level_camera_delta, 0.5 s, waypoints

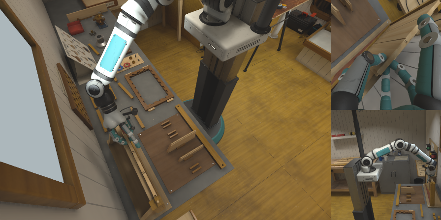R -183 689 290, 33 79 -52, -86 3 -51, 8, tips 0 -11 146, 89 -29 145, 7 10 146, -8 10 145, -89 -29 145. Base. Camera 993, -2 84 54, 100 3 0

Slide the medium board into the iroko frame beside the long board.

R500503500500500500499t500518487i500500500m501487494r501489494l499500500 B500500500
